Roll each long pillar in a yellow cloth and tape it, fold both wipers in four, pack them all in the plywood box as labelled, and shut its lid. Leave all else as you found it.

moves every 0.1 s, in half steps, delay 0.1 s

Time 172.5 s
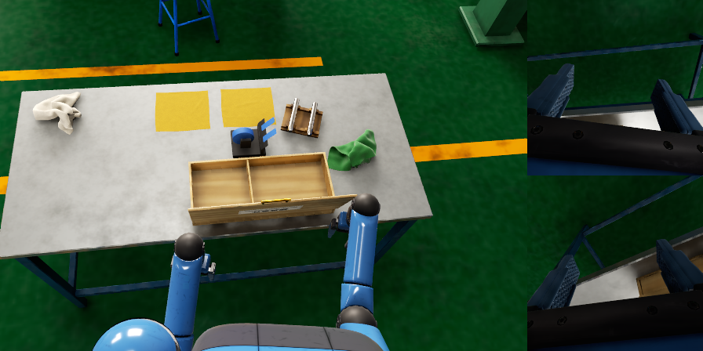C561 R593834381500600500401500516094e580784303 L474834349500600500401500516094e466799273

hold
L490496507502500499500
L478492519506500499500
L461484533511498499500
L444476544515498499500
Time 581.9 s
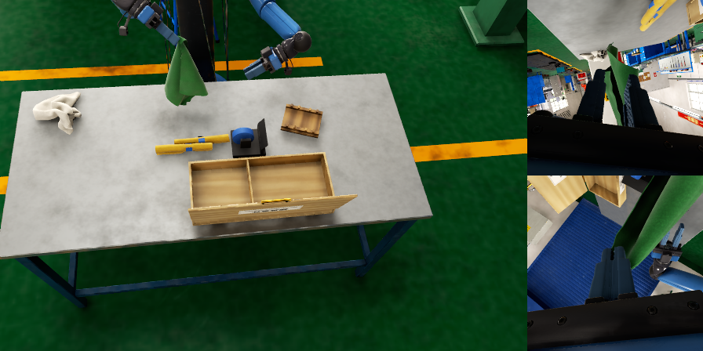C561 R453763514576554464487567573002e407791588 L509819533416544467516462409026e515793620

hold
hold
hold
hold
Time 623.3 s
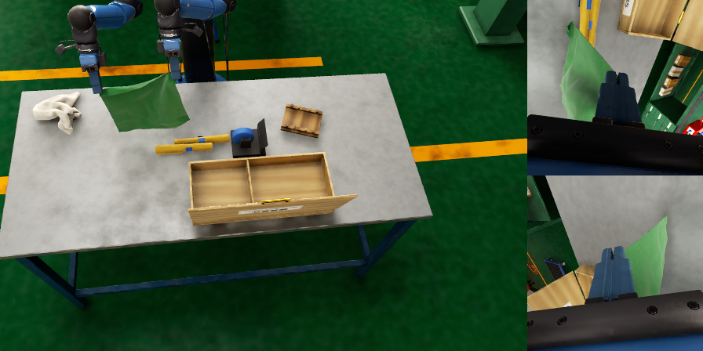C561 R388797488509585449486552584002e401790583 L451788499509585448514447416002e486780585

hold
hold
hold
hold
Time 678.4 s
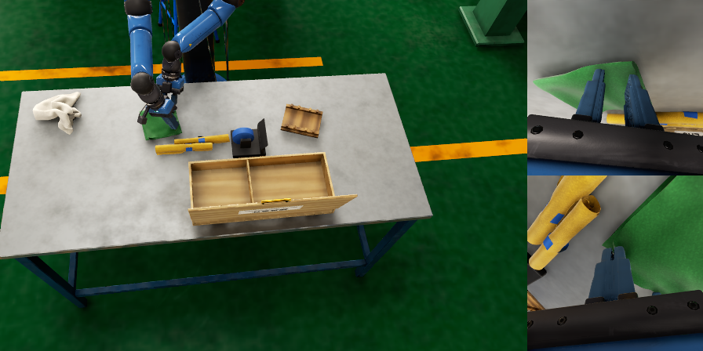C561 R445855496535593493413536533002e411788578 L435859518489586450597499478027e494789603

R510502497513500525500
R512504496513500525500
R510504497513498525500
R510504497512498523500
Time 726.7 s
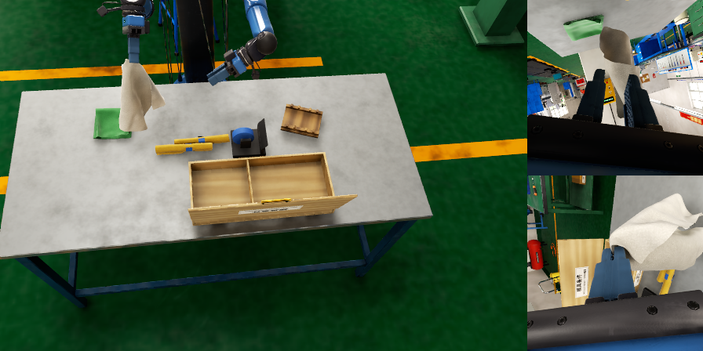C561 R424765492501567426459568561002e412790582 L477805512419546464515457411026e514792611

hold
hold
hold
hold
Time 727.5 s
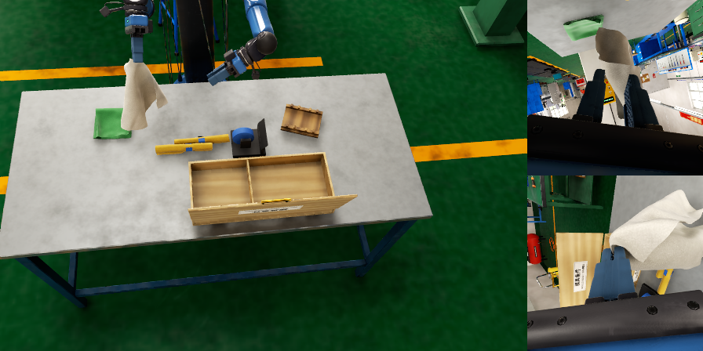C561 R425765493502567426458568560002e412790582 L477805512419546464515457411026e514792611

hold
hold
hold
hold
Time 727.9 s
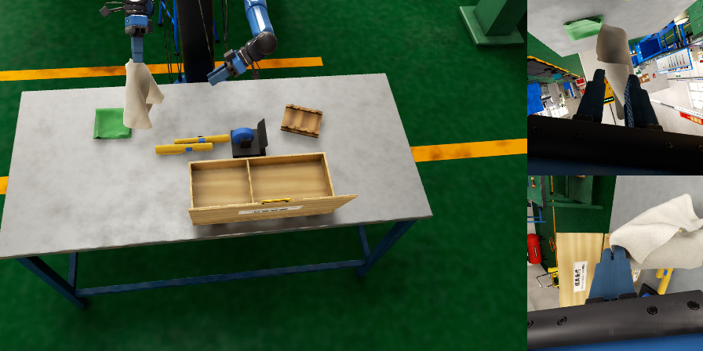C561 R425765493502567426458568560002e412790582 L477805512419546464515457411026e514792611

hold
hold
R500500500
hold
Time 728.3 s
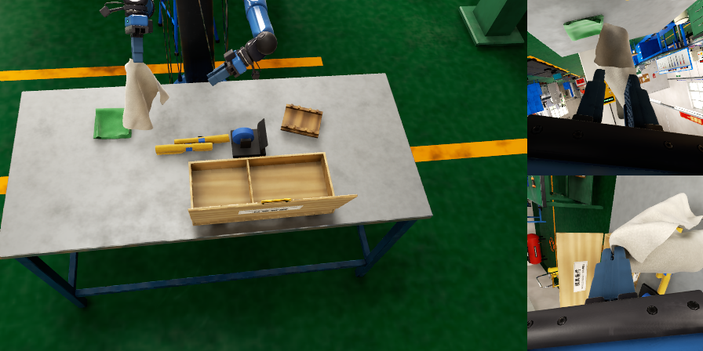C561 R425765492502567426458568560002e412790582 L477805512419546464515457411026e514792611

hold
hold
hold
hold
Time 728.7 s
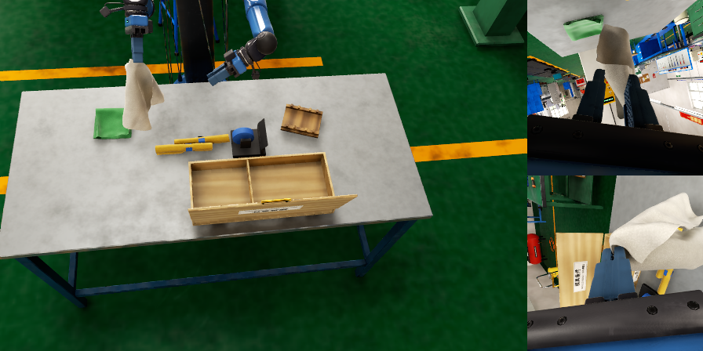C561 R425765492502567426458568560002e412790582 L477805512419546464515457411026e514792611

hold
hold
hold
hold
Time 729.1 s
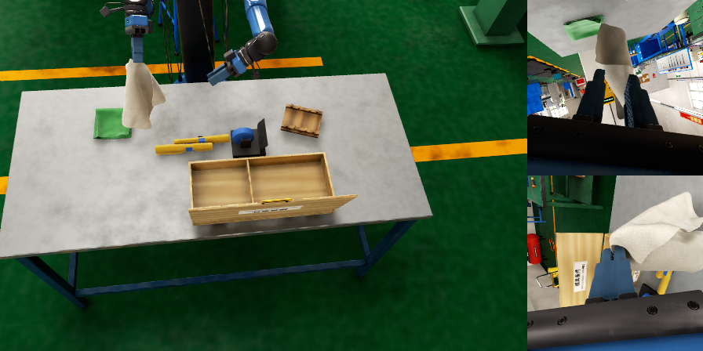C561 R425765492502567426458568560002e412790582 L477805512419546464515457411026e514792611

hold
hold
hold
hold
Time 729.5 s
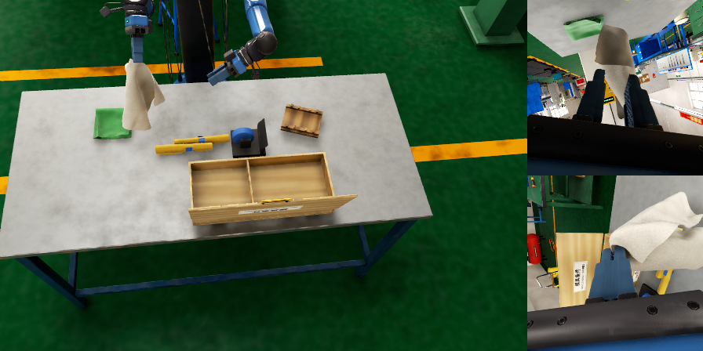C561 R425765492502567426458568560002e412790582 L477805512419546464515457411026e514792611

hold
hold
hold
hold
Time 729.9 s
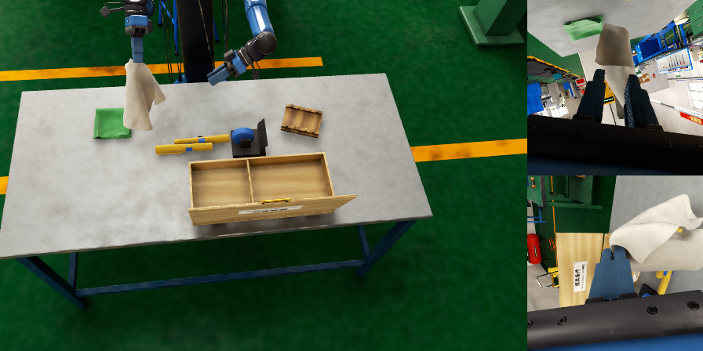C561 R425765492502567426458568560002e412790582 L477805512419546464515457411026e514792611

hold
hold
hold
hold
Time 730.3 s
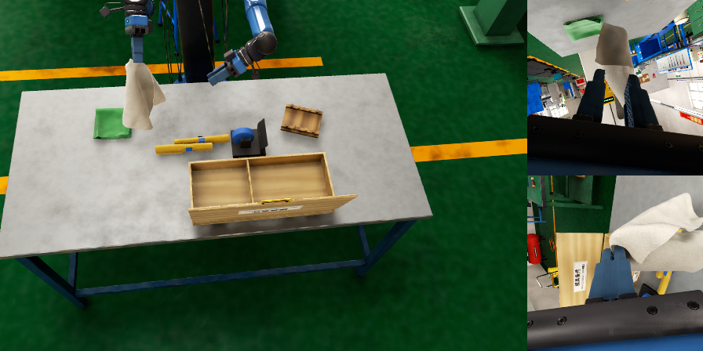C561 R425765492502567426458568560002e412790582 L477805512419546464515457411026e514792611

hold
hold
hold
hold
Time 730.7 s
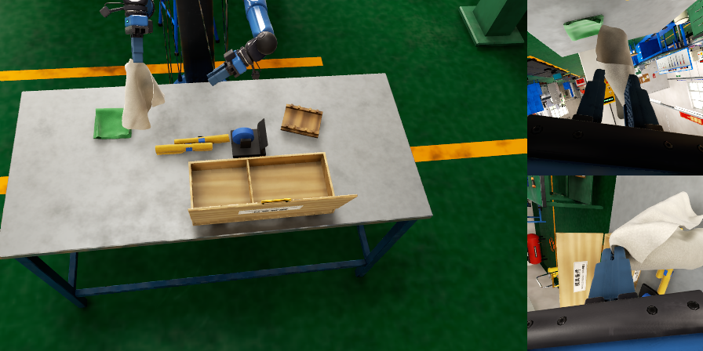C561 R425765492502567426458568560002e412790582 L477805512419546464515457411026e514792611

hold
hold
hold
hold
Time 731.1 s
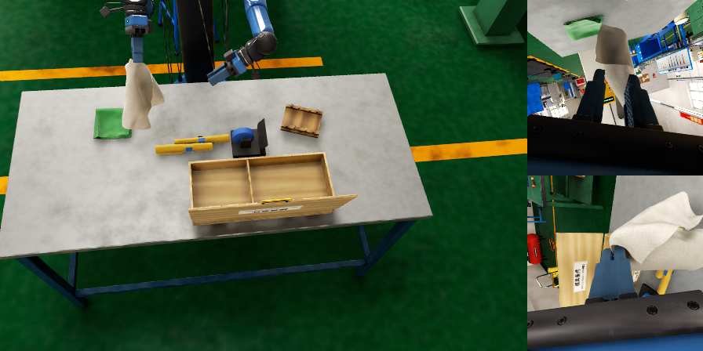C561 R425765492502567426458568560002e412790582 L477805512419546464515457411026e514792611

hold
hold
hold
hold
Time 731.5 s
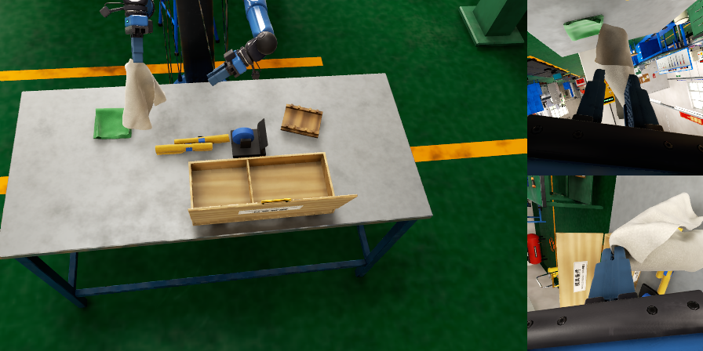C561 R425765492502567426458568560002e412790582 L477805512419546464515457411026e514792611

hold
hold
hold
hold
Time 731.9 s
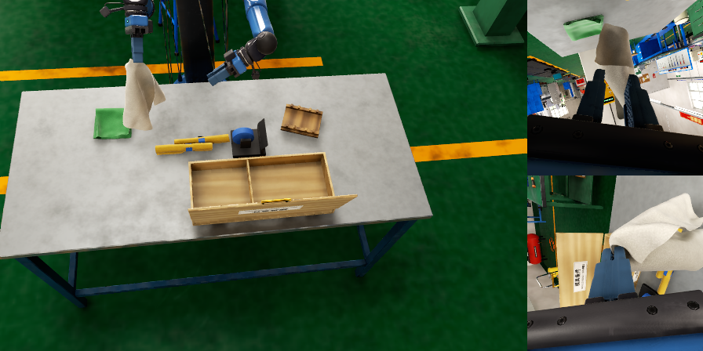C561 R425765492502567426458568560002e412790582 L477805512419546464515457411026e514792611

R500498500500494500500
R500498500500488500500
R501500497500480500500
R501500497500476500500
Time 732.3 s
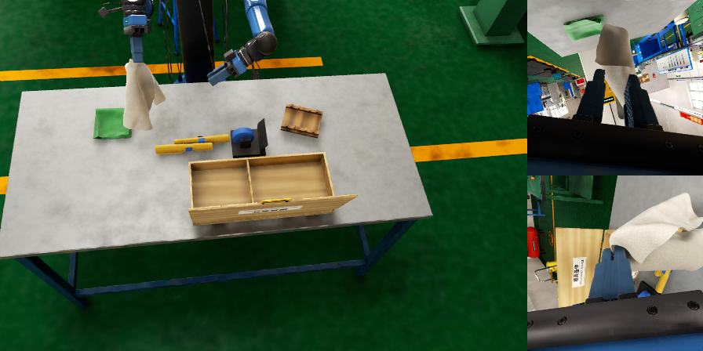C561 R425765492508567426453568557002e411790582 L477805512419546464515457411026e514792611

R500500500500474500500
R500500500500474500500
R502500499500474500500
R502498499498474501500
